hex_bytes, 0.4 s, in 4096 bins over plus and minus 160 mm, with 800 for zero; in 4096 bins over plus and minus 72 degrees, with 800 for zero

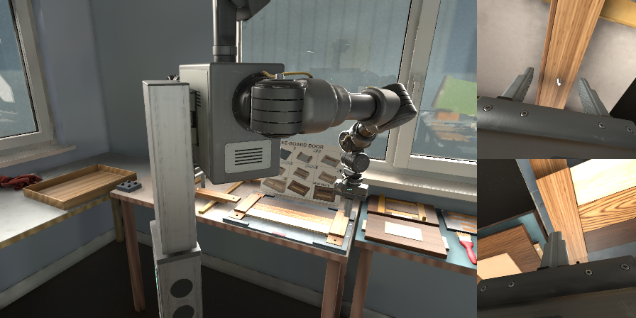R 411 513 955, -1 100 1, -85 -1 53, 0. L -192 550 1264, 0 100 0, -45 0 -89, 73. Base. Camera 593, 0 30 95, 100 0 0

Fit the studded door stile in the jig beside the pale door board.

800800800800800800FFB8017FC7F9800800800B3A800800800
